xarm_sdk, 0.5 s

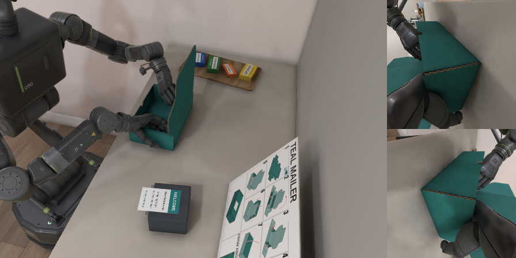R 554 64 836, 77 9 -63, -17 98 -6, 45, tips 15 17 124, 21 77 125, 4 76 125, -13 77 122, -28 80 109. L 510 295 830, 74 21 -63, -22 97 7, 45, tips 15 -17 124, 21 -77 125, 4 -77 125, -12 -77 122, -28 -79 109. Base. Camera 978 -587 1674, -29 64 -71, 89 45 4
right.set_servo_cartesian([554.3, 64.1, 836.5, -174.1, 50.8, -165.5])
right.set_gripper_position(397)
right.move_thumb(14.9, 16.8, 124.2)
right.move_index(21.1, 76.6, 125.4)
right.move_middle(4.1, 76.5, 125.3)
right.move_ring(-12.6, 76.9, 121.8)
right.move_little(-27.7, 79.6, 108.9)
left.set_servo_cartesian([509.8, 295.4, 830.0, 174.0, 50.4, -171.9])
left.set_gripper_position(402)
left.move_thumb(15.2, -16.5, 124.3)
left.move_index(20.8, -76.7, 125.0)
left.move_middle(3.7, -77.1, 125.2)
left.move_ring(-12.2, -77.1, 122.0)
left.move_little(-27.6, -79.2, 109.1)
base.move(0.0, 0.0, 0.0)

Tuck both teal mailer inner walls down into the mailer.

right.set_servo_cartesian([556.0, 46.5, 917.3, -184.5, 51.7, -175.8])
right.set_gripper_position(401)
right.move_thumb(14.7, 16.9, 124.2)
right.move_middle(4.1, 76.7, 125.3)
right.move_little(-27.6, 79.8, 108.8)
left.set_servo_cartesian([509.5, 297.7, 806.6, 174.9, 52.4, -173.4])
left.set_gripper_position(397)
left.move_index(20.8, -76.9, 124.8)
left.move_middle(3.7, -77.2, 125.2)
left.move_ring(-12.1, -77.3, 122.0)
left.move_little(-27.6, -79.4, 108.7)
